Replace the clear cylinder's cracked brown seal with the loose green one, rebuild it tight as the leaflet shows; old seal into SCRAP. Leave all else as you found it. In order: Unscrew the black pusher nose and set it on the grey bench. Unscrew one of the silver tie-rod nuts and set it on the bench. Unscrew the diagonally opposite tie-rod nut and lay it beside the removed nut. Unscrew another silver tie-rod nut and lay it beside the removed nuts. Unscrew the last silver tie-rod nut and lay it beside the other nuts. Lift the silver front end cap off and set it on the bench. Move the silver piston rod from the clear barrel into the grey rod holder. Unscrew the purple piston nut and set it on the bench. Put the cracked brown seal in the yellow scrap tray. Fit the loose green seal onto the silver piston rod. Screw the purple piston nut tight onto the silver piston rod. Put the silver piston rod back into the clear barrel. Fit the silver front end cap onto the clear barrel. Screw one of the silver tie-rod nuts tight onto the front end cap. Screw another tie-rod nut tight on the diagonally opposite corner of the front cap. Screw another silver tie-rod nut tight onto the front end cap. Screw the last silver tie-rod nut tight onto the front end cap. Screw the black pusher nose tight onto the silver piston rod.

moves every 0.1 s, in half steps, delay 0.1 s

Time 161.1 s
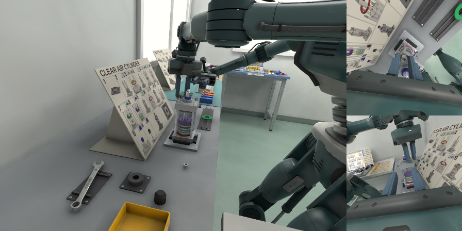C521 R533541463468500405405500532034e619508514 L516549429500600500599500486021e529489355

L498500501500614500500
L500500500498614501500
L500500500497614499500
L500500500497616499500
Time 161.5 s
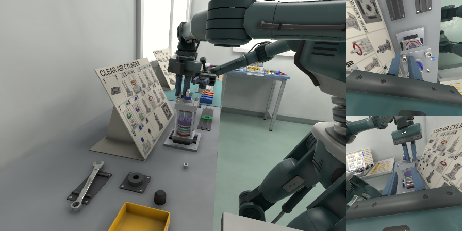C521 R533541463468500405405500532034e619508514 L515549429500600500553500415021e529489355

L500500500500616500500
L500500500500614500500
L500500500497614499500
L500500500497614499500
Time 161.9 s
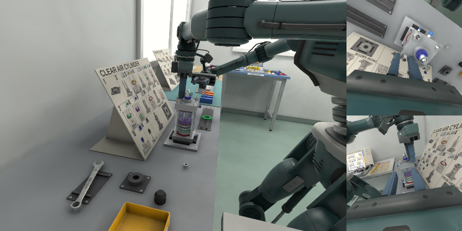C521 R533541463468500405405500532034e619508514 L515549429500600500468500405021e529489355

L500500500498588501479
L500500500500540500500
L500500500500510500500
hold
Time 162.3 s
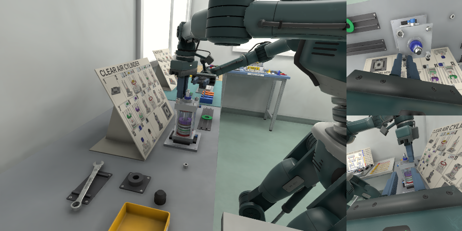C521 R533541463468500405405500532034e619508514 L515549429500600500442500418012e529489355

hold
hold
L500500500500474500500
L500500500500428500500
L500500500502396499500
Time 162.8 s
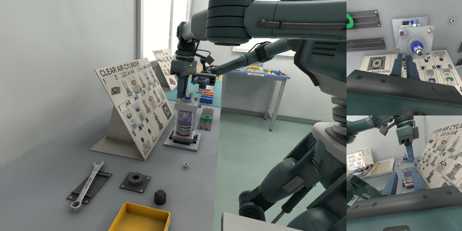C521 R533541463468500405405500532034e619508514 L515549429500600500465500406012e529489355

L500500500503386501500
L500500500503386501500
L501500502503386501500
L501500502503386501500
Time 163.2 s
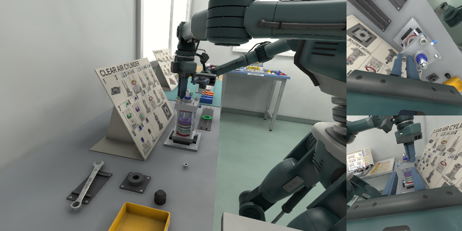C521 R533541463468500405405500532034e619508514 L515549429500600500559500419012e529489355

L501500502503386501500
L501500502503388501500
L501500502503386501500
L501500502503386501500
